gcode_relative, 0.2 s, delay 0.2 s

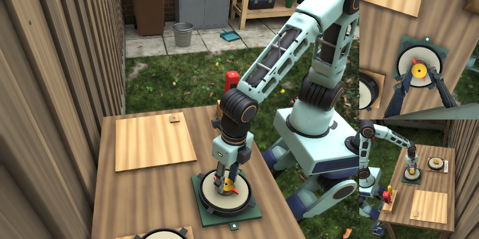R 397 186 945, 0 0 -100, -86 -52 0, 47. Base. Camera 609 643 1603, -12 -75 -65, -99 17 -1

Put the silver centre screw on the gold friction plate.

G91 G1 X0.0 Y0.0 Z0.0 A0.0 B0.0 C0.0 S59.7
